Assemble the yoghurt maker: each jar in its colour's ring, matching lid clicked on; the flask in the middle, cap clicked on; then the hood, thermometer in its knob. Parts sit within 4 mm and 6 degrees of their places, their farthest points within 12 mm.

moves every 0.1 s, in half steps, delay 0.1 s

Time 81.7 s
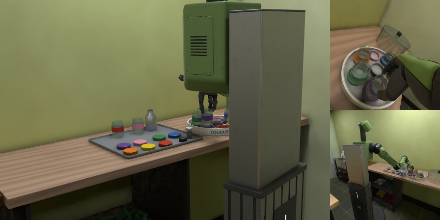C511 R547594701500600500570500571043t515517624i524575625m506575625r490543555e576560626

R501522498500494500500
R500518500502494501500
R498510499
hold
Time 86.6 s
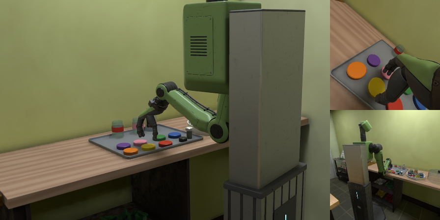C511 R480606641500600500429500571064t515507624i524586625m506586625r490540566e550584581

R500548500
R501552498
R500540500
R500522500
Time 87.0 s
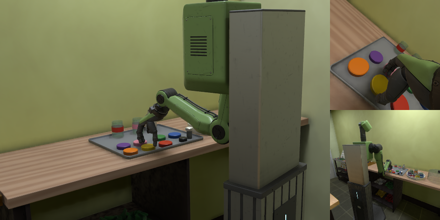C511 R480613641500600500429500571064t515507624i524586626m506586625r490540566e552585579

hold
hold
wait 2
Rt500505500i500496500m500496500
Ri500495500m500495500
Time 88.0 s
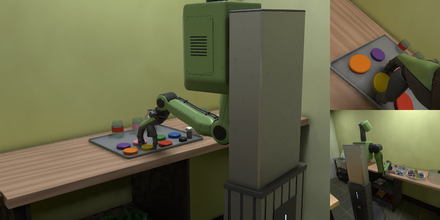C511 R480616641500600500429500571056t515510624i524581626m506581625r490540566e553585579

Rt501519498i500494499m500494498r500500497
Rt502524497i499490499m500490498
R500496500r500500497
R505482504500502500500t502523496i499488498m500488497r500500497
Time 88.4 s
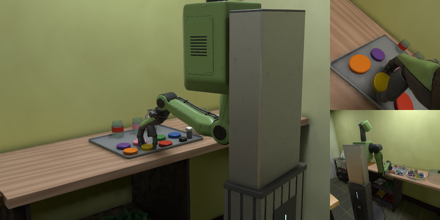C511 R480616641500600500429500571053t515513624i524581625m506581625r490540563e553585579

R515464511500506500500
R536456526500518500500r500500497
R558456541500528500500m500488498r500501497
R570462549500534500500
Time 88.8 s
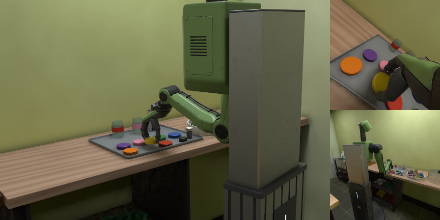C511 R487607646500600500439500579053t515513624i524580625m506581625r490541559e557584584

R573468552499538497500i498489499r500501497
R571476551499538497500
R569478551501538498500
R566482547501538498500i499488499r500501499
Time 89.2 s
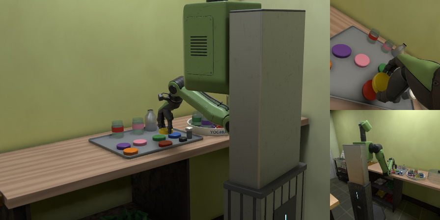C511 R501602655501600499460501592053t516513624i524580625m506581625r490542556e565582593

R564484546500538500500
R561486544501538498500
R560486542501538498500
R556486540501538498500
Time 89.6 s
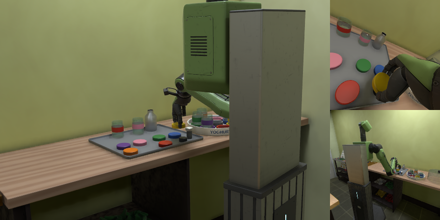C511 R514599665501600499488501599053t516513624i524580625m506581625r490543556e574578602

R554488539501538498500
R553488538499540497500
R552488536501540498500
R548488534501538498500
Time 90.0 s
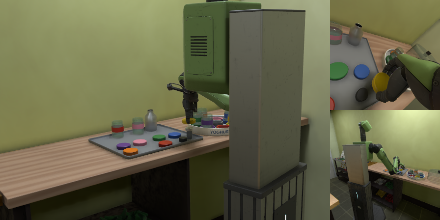C511 R526597673501600498517501598053t516513624i524580625m506581625r490543556e579573609

R546488533501538498500
R547490531501538498500
R545490530501538498500
R544490530501538498500
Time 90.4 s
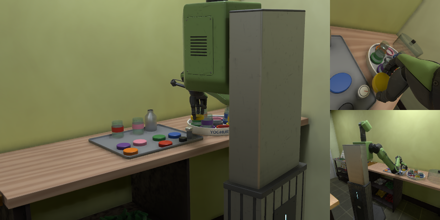C511 R535595680501600498544501590053t516513624i524580625m506581625r490543556e581568615

R544488530501538498500
R544488530501538498500
R542490529501538498500
R542492529501538498500
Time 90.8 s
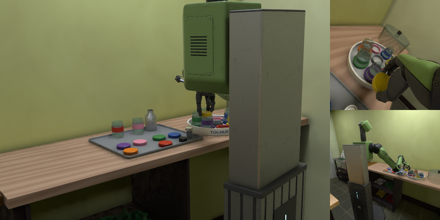C511 R544592687502600498568500573053t516513624i524580625m506581625r490543556e580564620

R545490530503538499500
R553488537504538497500
R562486543502538496500
R563486544502538496500
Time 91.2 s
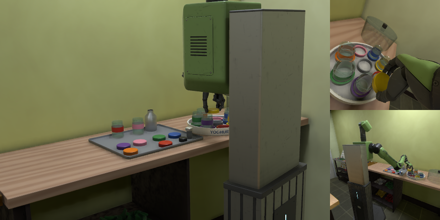C511 R555590695502600499586498551053t516513624i524580625m506581625r490543556e579559626

R557490538501538498500
R547492531502538501500
R544496528501536503500
R557500538501532503500
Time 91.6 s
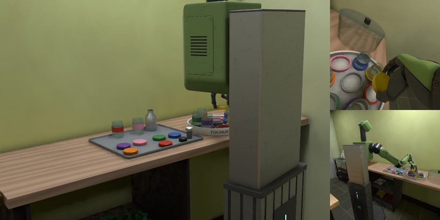C511 R566588703502600498597498524053t516513624i524580625m506581625r490543556e577552632

R572504550504524502500
R563516541504510502500
R541524526
R517518510
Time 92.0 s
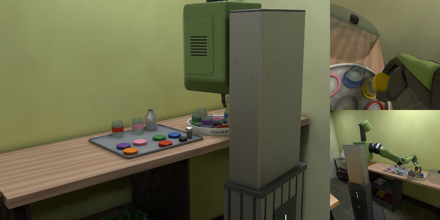C511 R579591712500600499599500510053t516513624i524580625m506581625r490543556e576545637

R503506504503498499500
hold
hold
R499508497
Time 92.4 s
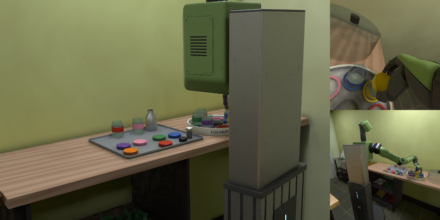C511 R580592712500600500599500511053t516513624i524580625m506581625r490543556e576545638

R497514496
R495516497500498500500
R496514498
R500510500500498500500
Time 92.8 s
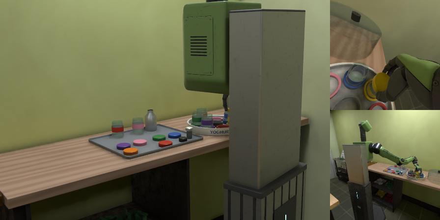C511 R580595712500600500599500512053t516513624i524580625m506581625r490543556e576546637

R500506500
hold
hold
hold
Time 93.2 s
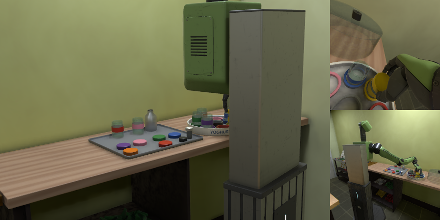C511 R580596712500600500599500513053t516513624i524580625m506581625r490543556e575546637

hold
R500496500
hold
hold
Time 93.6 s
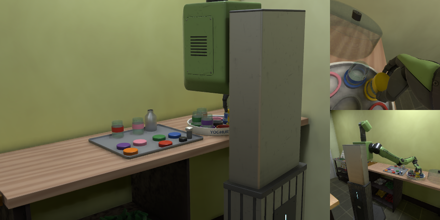C511 R580596712500600500599500513053t516513624i524580625m506581625r490543556e575546637

hold
Rt500511499i499494500m500494499
R500502500t500499500i500499500m500499500
R500502500500498500500t500499500i500501500m500501500
R498498499t500498500i500503500m500503500
R498484499500504500500t500497500i500504500m500504500
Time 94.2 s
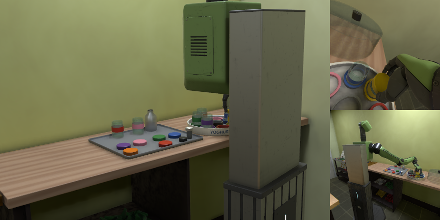C511 R580596712500600500599500513056t515510624i524581626m506582625r490543556e576546637

R499470497500508500500t500494500i500507500m500507500r500499502
R499476497t500495500i500505500m500505500r500499505
Rr500499505
Rr500499506
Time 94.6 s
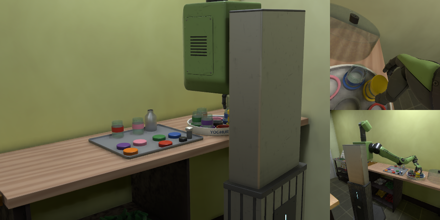C511 R580592712500600500599500510068t515505624i524588626m507589625r490542559e576545637

R500500500r500499505
Rt500501500m500499500r500499504
hold
R500500500r500500501
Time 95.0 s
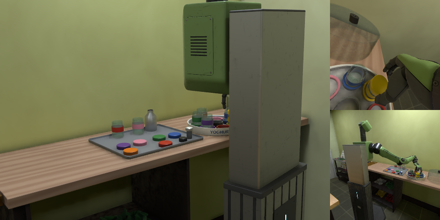C511 R580592712500600500599500510068t515505624i524588626m507588625r490540565e576545637

Rr500500501
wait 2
Rt500508500i500493500m500492500
Rt500512500i500489500m500488500
Rt500511500i500489500m500488500
Rt500510500i500488500m500488500
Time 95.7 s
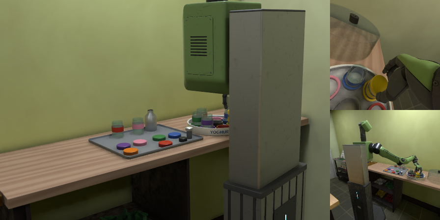C511 R580592712500600500599500510051t515514625i524580626m507579626r490540566e576545637

Rt500509500i500487500m500488500
Rt500509500i500491500m500495500
Rt500509500i500493500m500494500
Rt500504499i499496499m500496499
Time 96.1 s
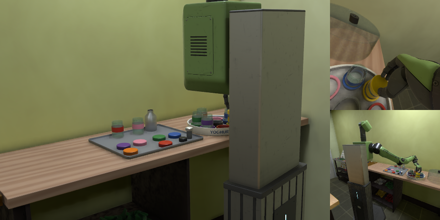C511 R580592712500600500599500510028t516525625i524567626m506568626r490540566e576545637

Rt499502500i500498500m500497500
Rt500504499i499497499m500498499
R500506500t501511497i499494498m500495498r500500497
R500514500500498500500t500501500i500501500m499500500r500500501
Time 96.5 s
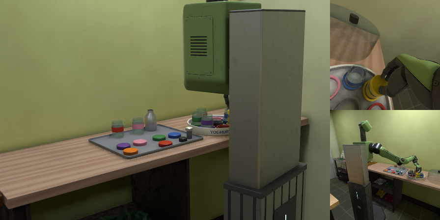C511 R580592712500600500599500510019t515530624i523563625m506564625r490540566e576545637

R500522500500496500500m500502501r500500501
R500524500500496500500i501504501
R501528498498494499500t499496501
R500538500498494499500t499495501
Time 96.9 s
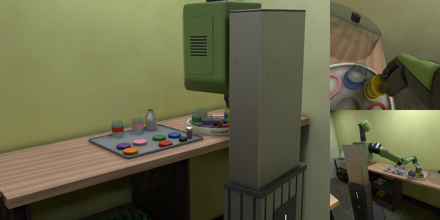C511 R580594712500600501599500513015t516533623i523562625m506563624r490540566e576545637

R500542500i501503501
R500542500496498500500t498494502m500503502
Rt498493502i501504502m500504502
Rt499498501i500502501m500502501r500500499
Rt499503499i500499500m500499500r500500497
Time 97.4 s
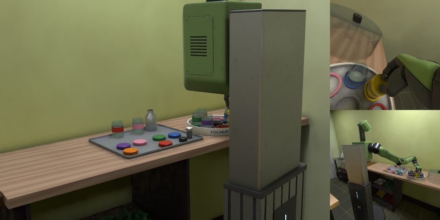C511 R580595712500600502599500515014t516533623i523562625m506562624r490540566e576546637

R500526500496502500500t499500500i500502500m500501500
R500502500496506500500t499489502i501511502m500511502r500500499
R495484497496506500500t499477502i501521502m500519502r500500502
R484476492t499473501m500523501
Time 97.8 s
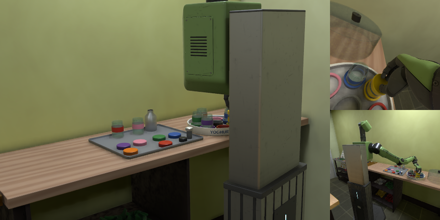C511 R580594712500600500599500512024t515529624i524568626m506568625r490540564e575546637

R463476480500492500500i500516499m500516500
R439486471500478500500
R428496470498470499500
R431502474497466501500
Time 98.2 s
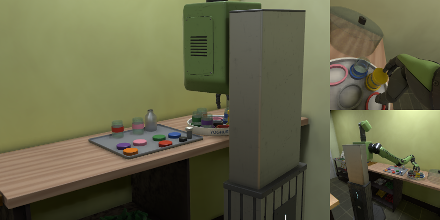C511 R570590708500600500598500522066t515506624i524588625m506588626r490540566e575548635

R438502477497462501500
R444500478499462502500
R446502479499462502500
R448502480499464502500
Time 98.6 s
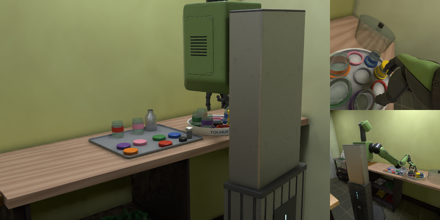C511 R557591703500600499588500548068t515505624i524588625m506588626r490540566e576555631

R450504480499464502500
R449504482500462500500
R450504480500462500500
R448502480499464502500
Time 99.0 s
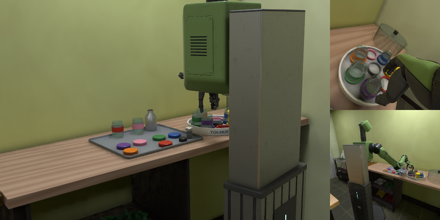C511 R545591698500600499569501573068t515505624i524588625m506588626r490540566e576560626

R446502479499464502500
R445502480500462500500
R446504479500462500500
R444504478500464500500
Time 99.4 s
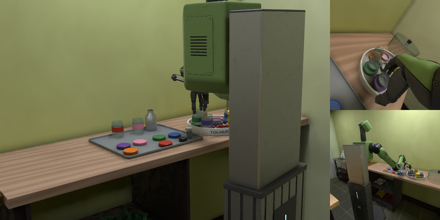C511 R534592693501600499546501589068t515505624i524588625m506588626r490540566e574564622

R442504477500464500500
R440504476500464500500
R437504474502464501500
R435506474502464501500
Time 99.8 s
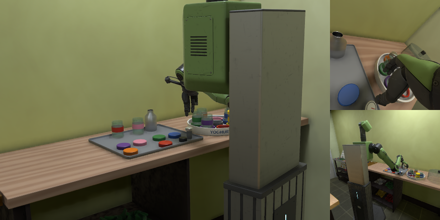C511 R523592689501600499523501597068t515505624i524588625m506588626r490540566e571567619

R435508474500464500500
R431510472500462500500
R428512470502462501500
R426516469501464503500
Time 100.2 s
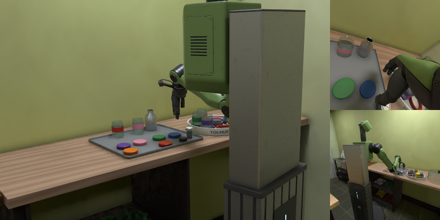C511 R509594683501600499495501600068t515505624i524588625m506588626r490540566e565571615

R428522470499466502500
R431530472500466500500
R442538477500472500500
R461544484500480500500
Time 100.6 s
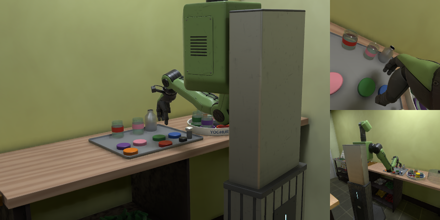C511 R494599677500600500470500595068t515505624i524588625m506588626r490540566e556574609

R478536490501488503500
hold
R498504499500500500500
hold
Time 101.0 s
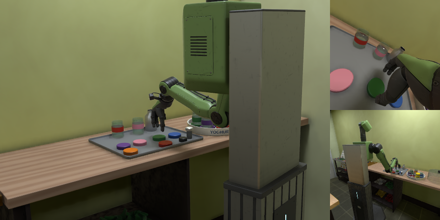C511 R491605675500600500463500593068t515505624i524588625m506588626r490540566e554576605

hold
R499526497500498500500
R499550497500496500500
R501552498500496500500
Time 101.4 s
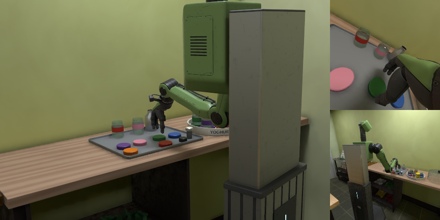C511 R490609675500600500462500593068t515505624i524588625m506588626r490540566e554576605

R500540500
R500524500500498500500
hold
hold
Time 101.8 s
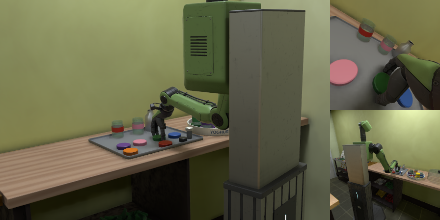C511 R490616675500600500460500592068t515505624i524588625m506588626r490540566e554577603

hold
Rt500507500i500494500m500495499
hold
Ri500494500m500495500
Rt500505500i500495500m500495500
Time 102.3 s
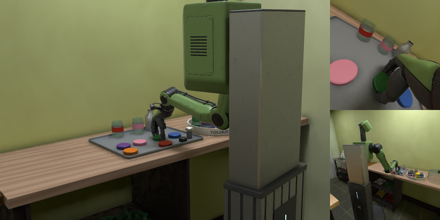C511 R490616675500600500460500592058t515511624i524583625m506584625r490540566e554577603

Rt501500500i500495500
Rt501504500i500498500m500499500
Rt501513499i499496500m500496499r500500498
Rt501522497i499492499m500493498r500500497
R502490501500502500500t501523497i499490499m500491498
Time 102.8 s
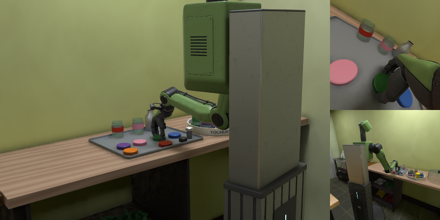C511 R490616675500600500460500592055t515512624i524581625m506582625r490540566e554577603

R506472505500506500500t501523497i499488499m500488498r500500497
R518456518500512500500r500500497
R537448533500522500500
R553448547500530500500t501522496r500500497
